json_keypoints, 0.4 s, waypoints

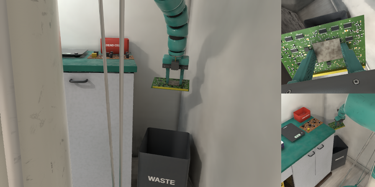R 612 -444 662, 24 -8 -97, -31 -95 0, 49. Camera -286 -189 899, 94 -11 -31, -10 -99 4
{"arm": {"points": [582.9, -434.6, 778.5, 622.8, -411.5, 662.4, 601.4, -477.1, 662.6]}}

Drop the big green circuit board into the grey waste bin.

{"arm": {"points": [583.6, -433.6, 683.8, 621.9, -415.0, 567.8, 603.6, -471.2, 567.8]}}
